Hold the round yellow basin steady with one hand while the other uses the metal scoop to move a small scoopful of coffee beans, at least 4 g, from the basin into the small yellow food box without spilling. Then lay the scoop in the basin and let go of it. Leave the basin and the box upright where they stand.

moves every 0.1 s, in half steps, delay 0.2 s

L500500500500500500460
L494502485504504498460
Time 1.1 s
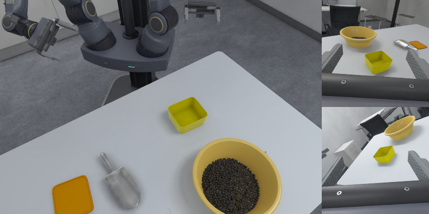C552 R418624418591507458460544420110e371570503 L538626453493507401400497507110e487567514

L484506458509508494460
R502498501 L472510427516512489500
L462514404522518487460
L457518390525520486467
L455518384526520485500
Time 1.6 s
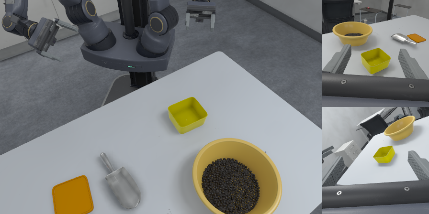C552 R418624418591507458460544420110e371570503 L533628441486516402401502515074e485568515

L456518382525520484500
L460518380523520482500
L467520378522516481500e580484447
L475520376518512479500
L489526374512504477500
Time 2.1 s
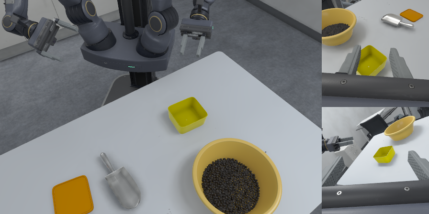C552 R418624418591507458460544420110e371570503 L521634406472544415407511536048e500565510

L504530375504498475500
L511540376502494474500
L514546381501494476500
L513548390500494477500
L511546406500494480500e556540399
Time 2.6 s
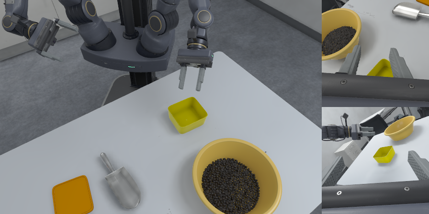C552 R418624418591507458460544420110e371570503 L522644373484555418412529537048e530568486

L509546414500494480500e522534401
L508552409501496478500e512542394
L512560404501494478500e510552390
L511560416502494481500e503550402
L507544440501496486500e498540429
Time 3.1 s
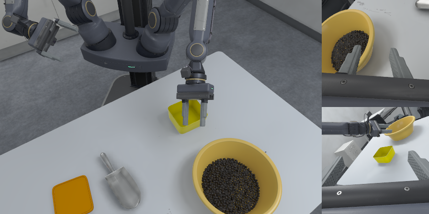C552 R418624418591507458459544420110e371570503 L524657350496557418416543534048e538577465

L504522468499498492500e499524462
L503508490
hold
hold
hold
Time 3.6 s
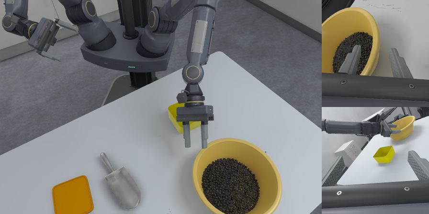C552 R418624418591507458460544420110e371570503 L525665339503557418419550532048e538585449

hold
hold
L500496503
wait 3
L499512484
L499524464
R499500502 L500530457
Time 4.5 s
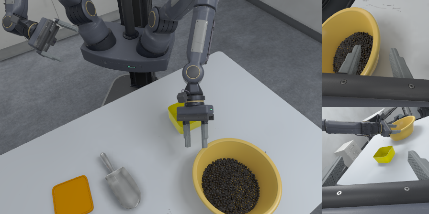C552 R418624418591507458460544420110e371570503 L525665339503557418419550532048e538585449

L499524462
L501520468
L501516476
L501508486
hold
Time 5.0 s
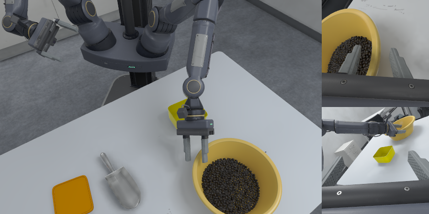C552 R418624418591507458460544420110e371570503 L525672329503557418419550532048e537592440

hold
hold
L499498502500500500496
hold
hold
hold
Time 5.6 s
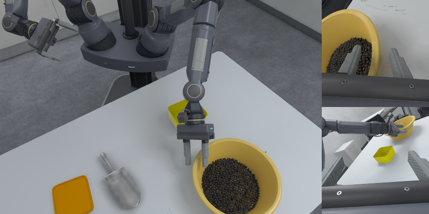C552 R418624418591507458460544420110e371570503 L525673327503557418420550532048e536594438

L500498503500500500496
hold
L499498502500500500496
hold
L499498502500500500496
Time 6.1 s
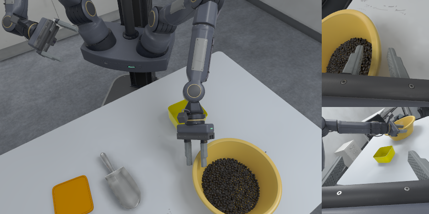C552 R418624418591507458460544420110e371570503 L525673327503557418419550532036e536594438

hold
L500498503498500499496
hold
L500500503500500500496
hold
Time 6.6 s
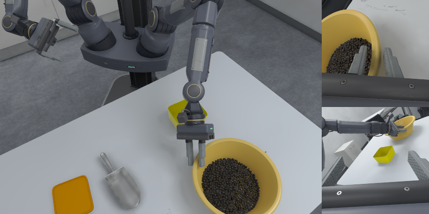C552 R418624418591507458460544420110e371570503 L525673327503557418420550532028e537594438

L499498502500500500496
hold
L500498503500500500496
hold
L499498502500500500496
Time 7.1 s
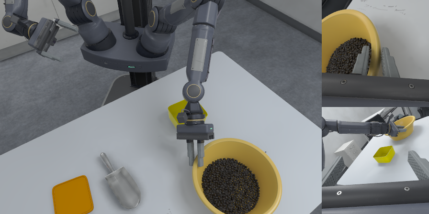C552 R418624418591507458460544420110e371570503 L525673327503557418420550532020e537594438

hold
L491498506
L473498512
L457498520
L445498524
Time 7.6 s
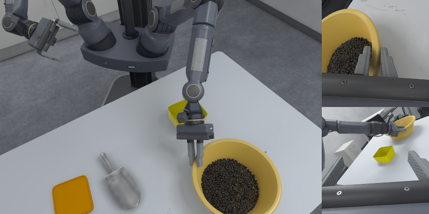C552 R418624418591507458460544420110e371570503 L524673328503557418420550532016e537594438

L441498526
L438498526
L438498526
L440500527
L438500526
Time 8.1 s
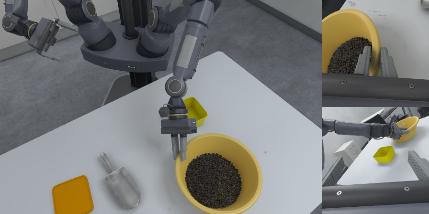C552 R418624418591507458460544420110e371570503 L509673334504557418420551532016e534592438

L441500526
L442498524
L454498521
L469498514
L487500508
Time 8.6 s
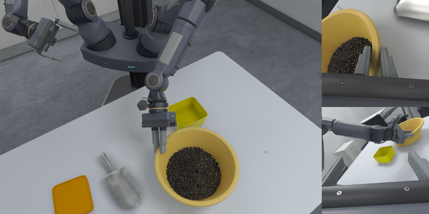C552 R418624418591507458460544420110e371570503 L494673340504557418420551532016e529591437

hold
hold
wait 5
L502500501502500501532
hold
hold
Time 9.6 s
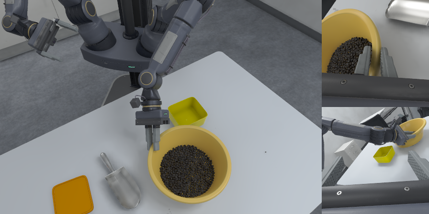C552 R418624418591507458460544420110e371570503 L491673341503557418420551532016e529591437

L500500500499500502500
hold
hold
L500490513
L499478532
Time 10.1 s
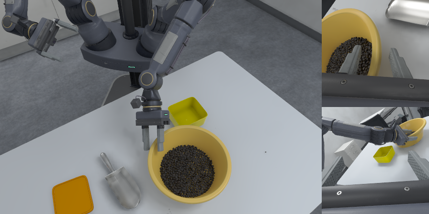C552 R418624418591507458460544420110e371570503 L491673341503557418419550532048e529591436

L496464549
L491456558499496502500
L470460543496482509500
L438470513492462521500
L413486490488448529500
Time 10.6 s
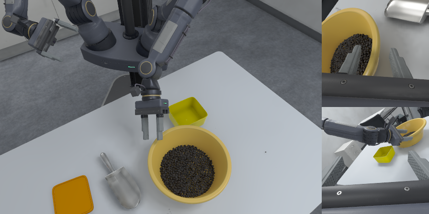C552 R418624418591507458460544420110e371570503 L490667350503557418419550531048e529585444

L402500481486440532500
L404514481484440531500
L403526482484440531500
L408538483484442531500
L411546486486444529500
